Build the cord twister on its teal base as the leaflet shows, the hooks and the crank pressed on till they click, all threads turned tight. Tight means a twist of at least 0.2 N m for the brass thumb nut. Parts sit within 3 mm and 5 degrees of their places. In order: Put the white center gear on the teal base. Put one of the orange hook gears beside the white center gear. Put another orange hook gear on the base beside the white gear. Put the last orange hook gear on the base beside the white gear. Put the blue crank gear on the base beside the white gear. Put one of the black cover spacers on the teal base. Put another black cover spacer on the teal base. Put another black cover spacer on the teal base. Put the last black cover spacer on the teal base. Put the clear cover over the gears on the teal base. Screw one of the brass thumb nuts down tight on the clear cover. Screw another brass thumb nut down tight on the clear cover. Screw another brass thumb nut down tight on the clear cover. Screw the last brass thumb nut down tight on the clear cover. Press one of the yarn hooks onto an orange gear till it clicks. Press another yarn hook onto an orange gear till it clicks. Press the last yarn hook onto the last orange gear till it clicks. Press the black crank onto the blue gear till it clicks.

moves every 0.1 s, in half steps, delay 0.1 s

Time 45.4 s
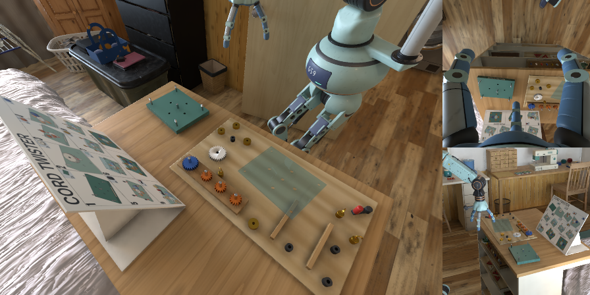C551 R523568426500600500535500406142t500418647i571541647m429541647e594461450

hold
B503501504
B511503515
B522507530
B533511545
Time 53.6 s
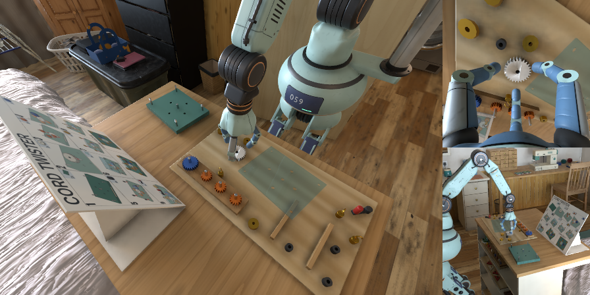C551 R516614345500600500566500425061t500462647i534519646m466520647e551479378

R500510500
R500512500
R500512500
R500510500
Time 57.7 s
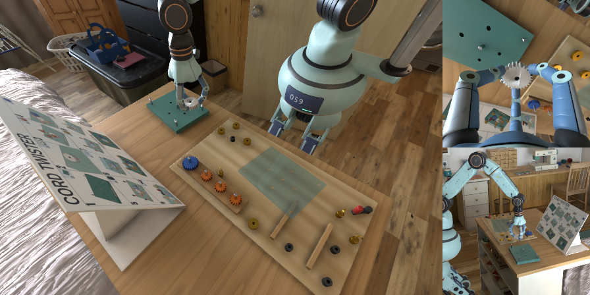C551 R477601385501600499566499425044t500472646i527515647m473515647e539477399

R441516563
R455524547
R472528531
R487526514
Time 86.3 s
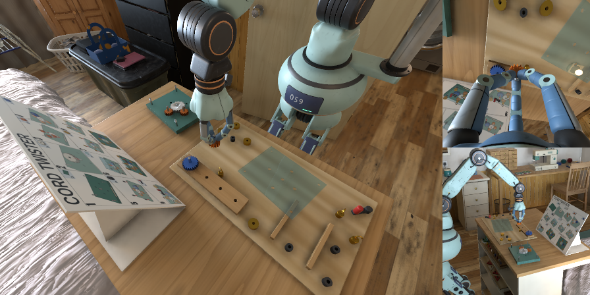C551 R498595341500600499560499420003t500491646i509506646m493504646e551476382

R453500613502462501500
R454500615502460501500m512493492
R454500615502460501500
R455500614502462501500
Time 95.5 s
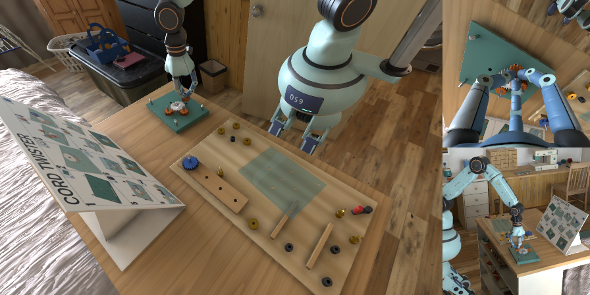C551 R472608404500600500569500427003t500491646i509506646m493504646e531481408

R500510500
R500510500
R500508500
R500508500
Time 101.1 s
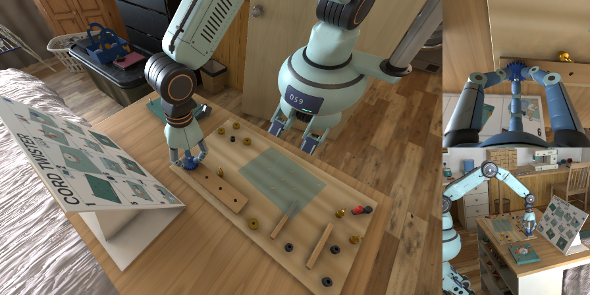C551 R482613334500600501536500407020t500482646i516509647m484509647e536495375

Rt500504501i495497500m505497500
Rt500504500i495497499m505497499
Rt500505500i495497500m505497500
Rt500506500i495497500m505497500
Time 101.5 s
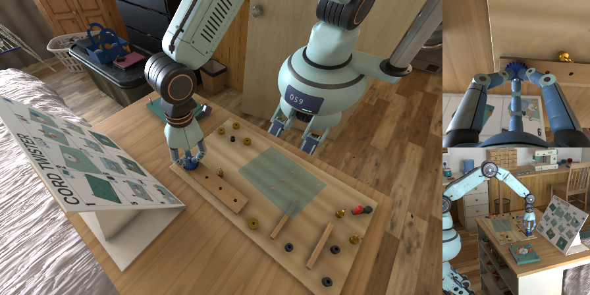C551 R482613334500600501536500407007t500488647i510505647m490506647e536495375

Rt500505500i500500499m500500499
Rt500503498i495497496m506497496
R500502500t500506495i489494493m511494493
Rt500509494i484491491m516491491
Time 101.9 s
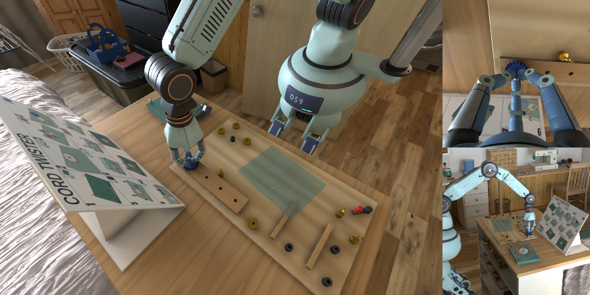C551 R482613334500600501536500407005t500491647i509505647m490506647e536495375

R500494500
R500482500t500510495
R499464502
R498448504m515493491
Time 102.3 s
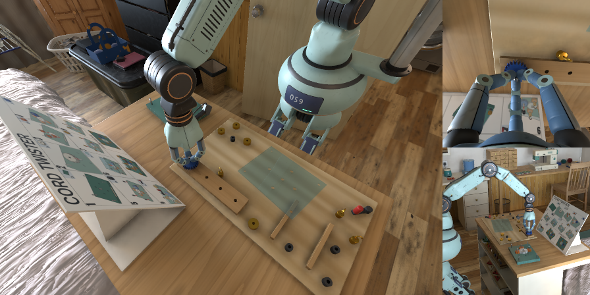C551 R482610334500600501536500407002t500490646i508504647m491504647e537493375

R494440522500498500500
R483438550500494500500
R473450580500492500500
R465470601500490500500
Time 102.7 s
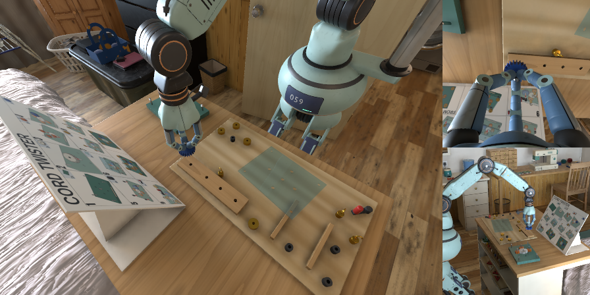C551 R479597342500600500539500408002t500490646i508504647m491504647e539485383

R463486611500486500500
R462496613500484500500
R461500614502484501500
R461502614503486499500
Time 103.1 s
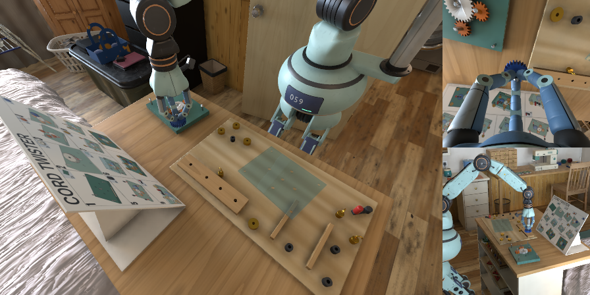C551 R470595366500600499548499413002t500490646i508504647m491504647e536481394

R462502613503486499500
R462502613502486501500
R463506611500488500500
R464514603500490500500
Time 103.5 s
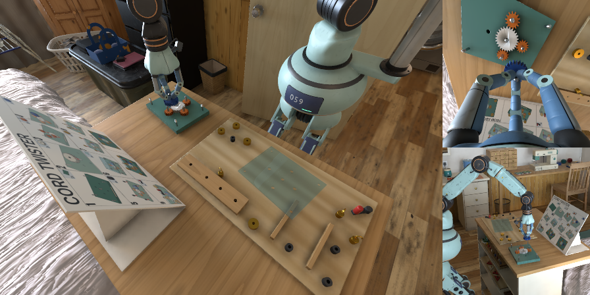C551 R462595391500600500558500418002t500491646i508504647m491504647e531482405

R472528582502494501500
R482540551
R492544527
R496536509
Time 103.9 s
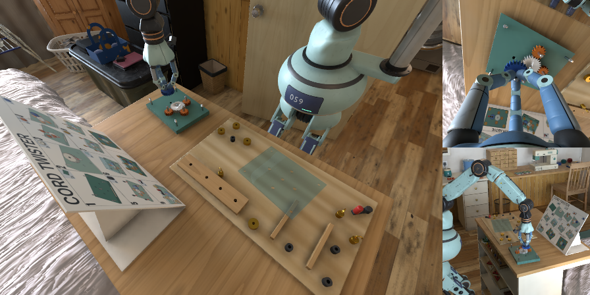C551 R456602406501600500561499420002t500491646i508504647m491504647e525487410

R499524502
hold
hold
hold
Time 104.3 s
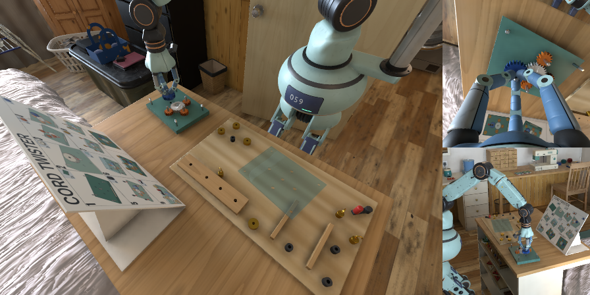C551 R456606407500600500560500420002t500491646i508504647m491504647e524489410

R501502498
R502506496
R501510498
R501510498i486492491m516494491
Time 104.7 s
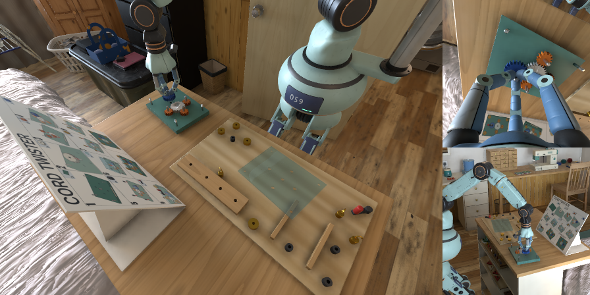C551 R456607406500600500560500420002t500491646i508504647m491504647e524489410

R500510500
R500510500
R500510500
R500510500
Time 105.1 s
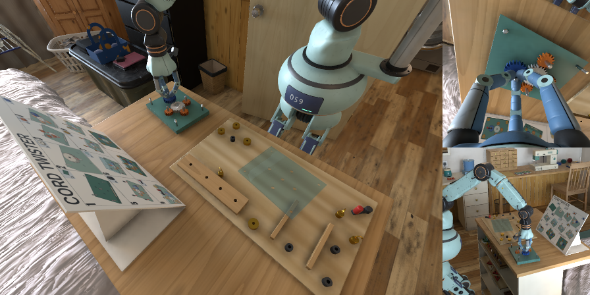C551 R456610406500600500560500420002t500491646i508504647m492504647e523491409

R500510500
R500510500
R500510500
R500510500
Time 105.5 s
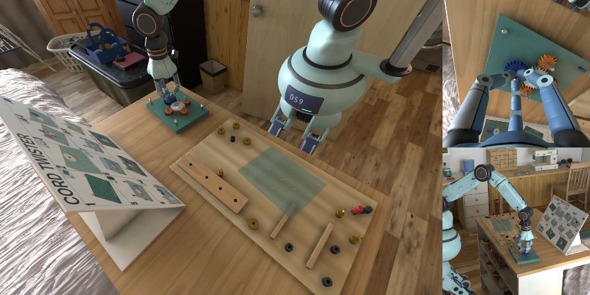C551 R456612406500600500560500420002t500491646i508504647m492504647e522492409

R500510500
R500510500
R501510498
R500500500
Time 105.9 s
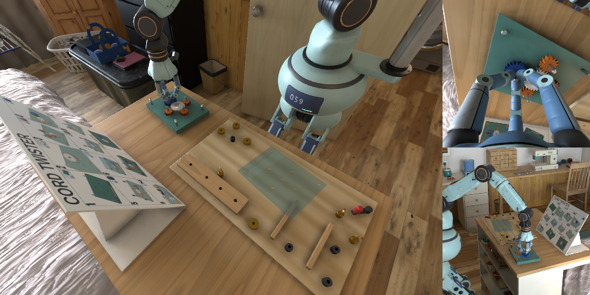C551 R456613406500600500560500420002t500490646i508504646m492504647e521493409

R500498500
hold
hold
hold
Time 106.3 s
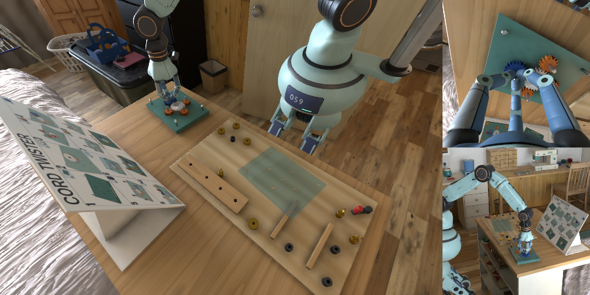C551 R456613406500600500560500420002t500490646i508504646m492504647e521492409

hold
R501500498t500506497i492496495m509497495
Rt500501500i499500500m501500500
Rt500498500i502501500m498501500
R500498500t500496500i503502500m497502500
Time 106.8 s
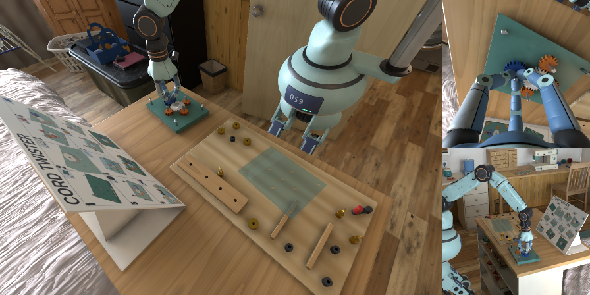C551 R456613406500600500560500420004t500489647i509505647m491505647e522492409

R500488500t500493499i507504499m493504499
R503474499t500493500m494504500
R511460492t500496500i504503500m496503500
R523452480500498500500t500496500i504503500m496503500
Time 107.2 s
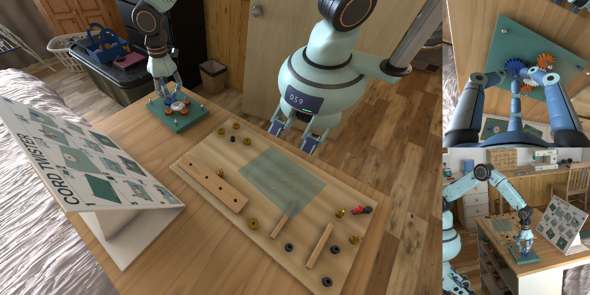C551 R457608405500600500560500420019t500482646i515508646m485509647e524489409

R548458461500492500500
R573472439500486500500
R586486426500480500500
R593494420500474500500
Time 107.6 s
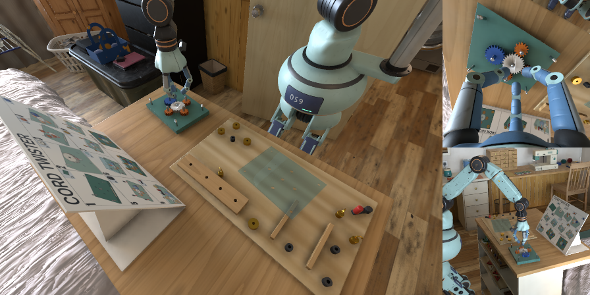C551 R472601394499600500568501427025t500479646i518510646m482510646e535479404

R595498421499470497500
R595500421499468497500
R596502419501466498500
R595502421500468500500
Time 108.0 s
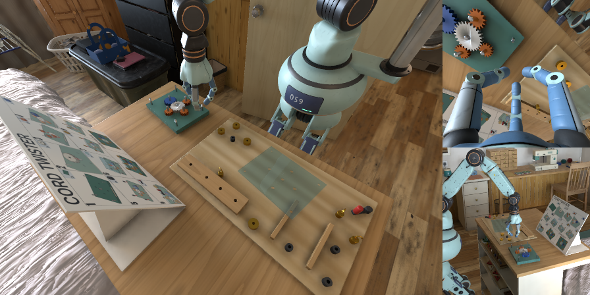C551 R490601379499600500582501442026t500479646i518510646m482510646e544473398

R592506424498470499500
R582514430499472497500
R566526445499476497500
R546534460498482499500
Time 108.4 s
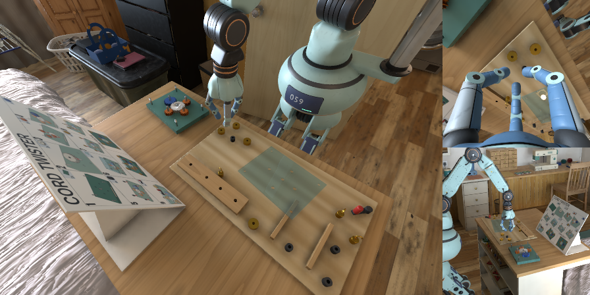C551 R511604362499600500593501464026t500479646i518510646m482510646e554470390

R524534478498490499500
R508528493
R503516499
hold
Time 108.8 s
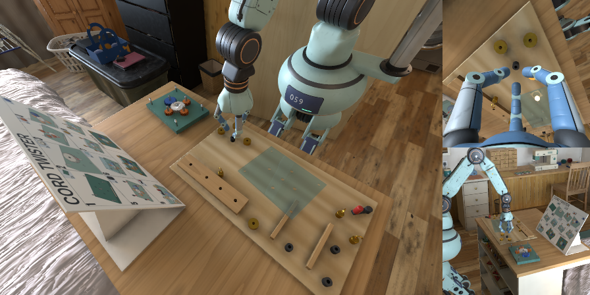C551 R514610359500600500595500468026t500479646i518510646m482510646e552473386

hold
hold
R497514501500494500500
R496528503500490500500
R497536501500492500500
